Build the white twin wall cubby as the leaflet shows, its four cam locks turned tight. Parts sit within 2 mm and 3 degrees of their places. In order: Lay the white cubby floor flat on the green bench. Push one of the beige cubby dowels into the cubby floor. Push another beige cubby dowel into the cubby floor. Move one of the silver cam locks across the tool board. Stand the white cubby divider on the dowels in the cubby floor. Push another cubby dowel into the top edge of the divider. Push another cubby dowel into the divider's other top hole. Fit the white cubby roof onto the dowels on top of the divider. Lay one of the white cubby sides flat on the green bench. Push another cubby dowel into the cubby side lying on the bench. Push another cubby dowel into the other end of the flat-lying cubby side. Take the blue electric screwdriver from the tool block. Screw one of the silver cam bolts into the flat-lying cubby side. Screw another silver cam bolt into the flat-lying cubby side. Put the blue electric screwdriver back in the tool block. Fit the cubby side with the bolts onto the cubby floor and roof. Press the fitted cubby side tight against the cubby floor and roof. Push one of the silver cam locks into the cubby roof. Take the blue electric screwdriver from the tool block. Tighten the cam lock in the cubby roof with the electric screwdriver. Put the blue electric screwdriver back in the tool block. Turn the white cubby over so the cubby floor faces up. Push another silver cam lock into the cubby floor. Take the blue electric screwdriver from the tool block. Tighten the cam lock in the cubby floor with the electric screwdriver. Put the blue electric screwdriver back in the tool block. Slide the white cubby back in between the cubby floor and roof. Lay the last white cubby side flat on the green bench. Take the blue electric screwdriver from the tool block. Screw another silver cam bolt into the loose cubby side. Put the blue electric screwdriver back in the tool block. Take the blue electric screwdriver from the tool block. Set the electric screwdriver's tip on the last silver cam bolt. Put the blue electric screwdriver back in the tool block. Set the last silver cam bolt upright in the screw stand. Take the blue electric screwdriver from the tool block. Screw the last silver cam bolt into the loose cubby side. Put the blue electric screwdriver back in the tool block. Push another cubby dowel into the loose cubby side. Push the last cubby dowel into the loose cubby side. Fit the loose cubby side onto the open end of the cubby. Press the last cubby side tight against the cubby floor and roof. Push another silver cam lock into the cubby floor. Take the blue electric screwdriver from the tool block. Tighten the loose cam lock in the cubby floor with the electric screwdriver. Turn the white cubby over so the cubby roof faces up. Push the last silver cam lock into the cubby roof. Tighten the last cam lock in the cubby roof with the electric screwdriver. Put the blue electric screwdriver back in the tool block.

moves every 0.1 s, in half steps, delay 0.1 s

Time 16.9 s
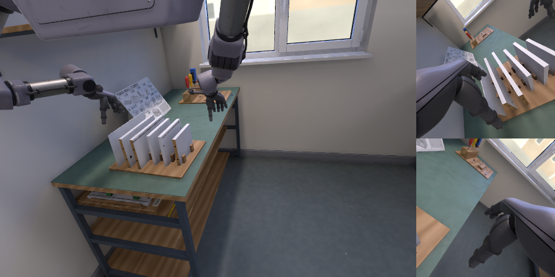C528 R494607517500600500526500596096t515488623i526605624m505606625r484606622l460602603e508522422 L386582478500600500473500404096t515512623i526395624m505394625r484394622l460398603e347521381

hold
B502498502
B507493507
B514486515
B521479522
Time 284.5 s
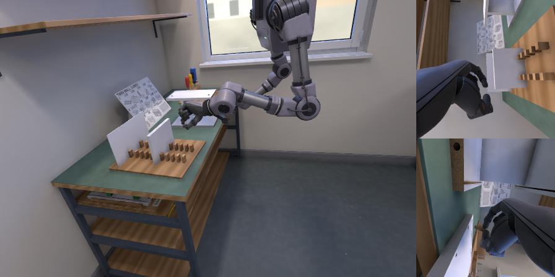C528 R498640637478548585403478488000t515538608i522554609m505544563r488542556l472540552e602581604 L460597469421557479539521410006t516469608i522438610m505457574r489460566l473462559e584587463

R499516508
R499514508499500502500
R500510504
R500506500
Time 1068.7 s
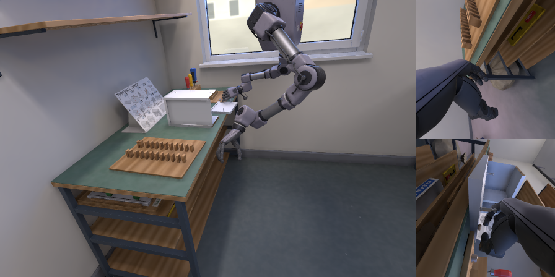C528 R511645678413543524463477410006t515531609i522562610m505544574r489540566l473537560e622589653 L509649475507583444600494502065t515494624i524413625m505413625r486414622l464413609e590562472

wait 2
R500482500
R501466503
R502468510498500490500
R499480517495500481500
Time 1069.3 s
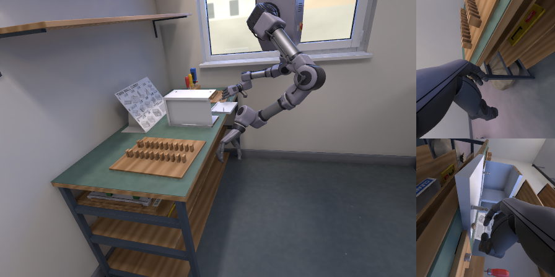C528 R511640679414545524463477410006t515531609i522562610m505544574r489540566l473537560e624589654 L509649475507583444600493502065t515494624i524413625m505413625r486414622l464413609e590562472

R498494521494500478500
R499504517495500481500
R501512509496500490500
R499518502
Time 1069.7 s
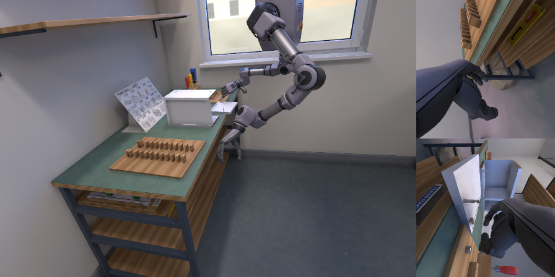C528 R511641682421557522460479411006t515531609i522562610m505544574r489540566l473537560e622589655 L509649475507583444600494502065t515494624i524413625m505413625r486414622l464413609e590562472

R501518498
R503516499
R503514499
R503514499
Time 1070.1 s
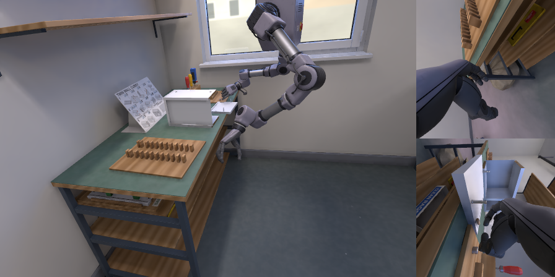C528 R511644682421557522460478411006t515531609i522562610m505544574r489540566l473537560e621589655 L509649475507583444600494502065t515494624i524413625m505413625r486414622l464413609e590562472

R503516499
R503514499
R500508500
R500504500
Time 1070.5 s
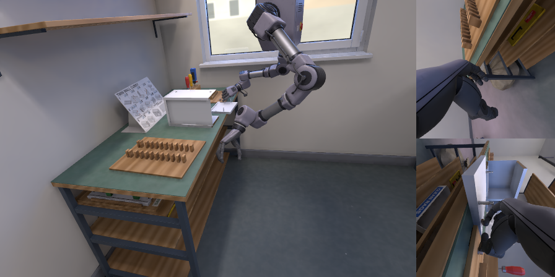C528 R512647682421557522460478411006t515531609i522562609m505544574r489540566l473537560e620589655 L509649475507583444600494502065t515494624i524413625m505413625r486414622l464413609e590562472

hold
hold
hold
Ri500501501
R500494500
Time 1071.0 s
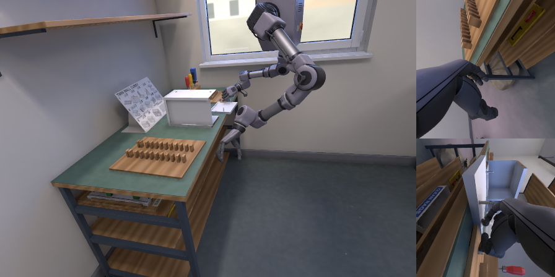C528 R512647682421557521460478411006t515531609i522561609m505544574r489540566l473537560e620589655 L509649475507583444600494502065t515494624i524413625m505413625r486414622l464413609e590562472

R497480501
R495464502
R497456503
R499462502
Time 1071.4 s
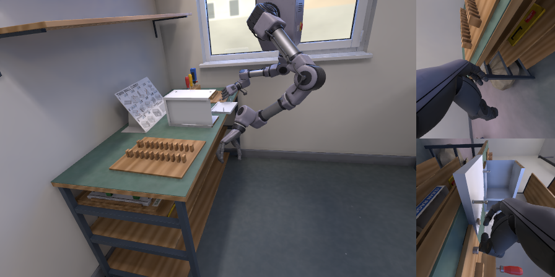C528 R511642682421557522460478411007t515531609i522562610m505544574r489540566l473537560e622588655 L509649475507583444600494502065t515494624i524413625m505413625r486414622l464413609e590562472

R500474500
R499486497
hold
hold
